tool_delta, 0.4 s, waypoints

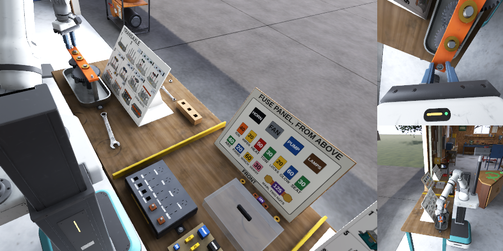R -499 607 1067, 0 100 -1, -41 -1 -91, 26. Base. Camera 774, 9 71 70, 99 -13 0

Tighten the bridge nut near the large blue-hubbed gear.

R500500500501500396500 B500500500
